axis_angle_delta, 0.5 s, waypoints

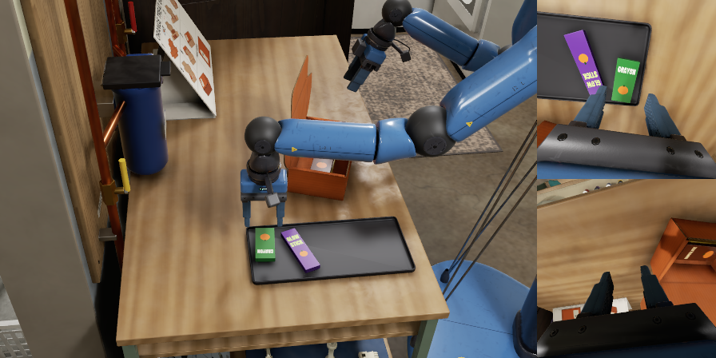R 524 -209 923, 40 13 -91, -33 94 -1, 44. L 628 327 874, -1 0 -100, 96 27 -1, 59. Base. Camera 379 1279 1822, 19 -74 -65, -97 -26 1

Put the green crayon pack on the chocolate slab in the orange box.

right position: 0.0 0.0 0.0
left position: -0.2 -0.5 -6.9; gripper: 5.7
base: 0.0 0.0 0.0
